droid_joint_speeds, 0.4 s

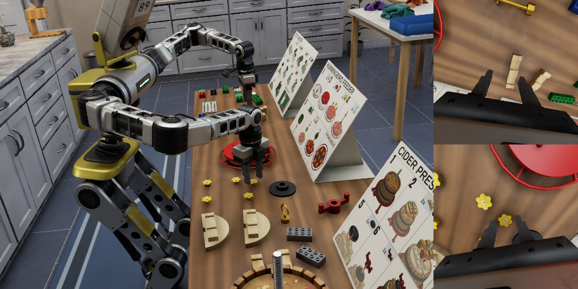R joints 86 29 -97 90 -94 80 -80, 474 -110 809, 0 0 -100, 62 78 0, 40. L joints 119 73 -123 112 -84 82 -122, 388 345 886, 0 0 -100, -37 93 0, 55. Torso joints 337. Base. Camera 688 -1250 1506, -24 86 -44, 97 22 -10

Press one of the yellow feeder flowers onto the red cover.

[-0.05, -0.02, -0.02, -0.04, -0.04, -0.05, -0.01, 0.64, 0.00, 0.00, 0.00, 0.00, 0.00, 0.00, 0.00, 0.50, 0.000, 0.000, 0.000, 0.000]
